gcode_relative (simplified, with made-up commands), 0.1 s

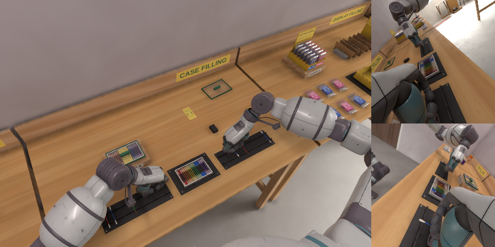R 615 -381 35, -3 -1 -100, 10 100 -1, 0, tips 24 50 133, 28 65 135, 9 56 79. L 628 -4 34, -1 0 -100, -6 100 0, 0, tips 24 -45 134, 27 -72 135, 9 -54 93. Base. Camera 200 160 1025, 51 -35 -79, -53 -85 3

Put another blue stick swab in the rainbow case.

T1 G91 G1 X1.4 Y19.0 Z-0.4
T2 G91 G1 X-0.2 Y20.3 Z-0.1 A-0.1 B0.1 C-0.2 S0.0
